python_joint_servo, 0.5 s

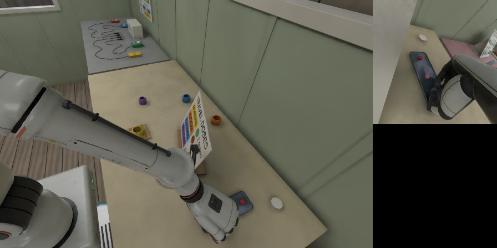R joints 16 8 130 -72 26 86, 540 -196 6, 0 0 -100, 64 -77 0, 1, tips 24 50 155, 26 83 157, 9 61 105, -14 57 94, -30 55 85. Torso joints 473. Base. Camera 368 -295 625, 32 61 -72, 90 -44 4
arm.servo_j([0.276, 0.146, 2.269, -1.252, 0.446, 1.495])
arm.gripper.move(0.001)
arm.move_thumb(0.024, 0.050, 0.155)
arm.move_index(0.026, 0.083, 0.157)
arm.move_middle(0.009, 0.061, 0.105)
arm.move_ring(-0.014, 0.057, 0.094)
arm.move_little(-0.030, 0.055, 0.085)
torso.move(0.473)
base.move(0.000, 0.000, 0.000)

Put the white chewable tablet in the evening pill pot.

arm.servo_j([0.277, 0.148, 2.272, -1.270, 0.442, 1.515])
arm.gripper.move(0.000)
arm.move_thumb(0.024, 0.051, 0.153)
arm.move_index(0.026, 0.079, 0.155)
arm.move_middle(0.009, 0.061, 0.100)
arm.move_ring(-0.014, 0.057, 0.090)
arm.move_little(-0.030, 0.056, 0.081)
